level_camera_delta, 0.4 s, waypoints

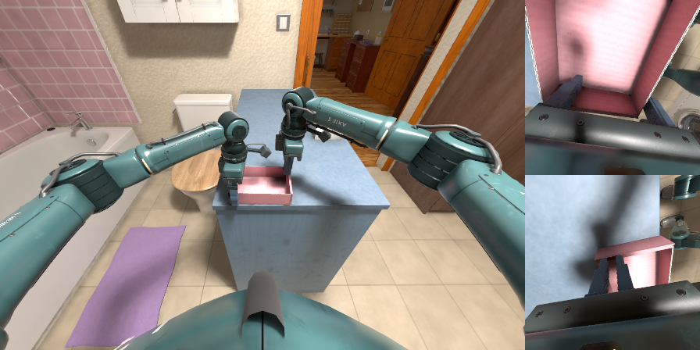R 78 368 441, -3 100 0, -2 0 -100, 14. L -79 412 389, -4 100 -6, -1 -6 -100, 95. Base. Head 0 42. Camera 1289, 0 67 75, 100 0 0

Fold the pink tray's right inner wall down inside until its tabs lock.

R501508527499500500501 L499507522498500502501 B500501500
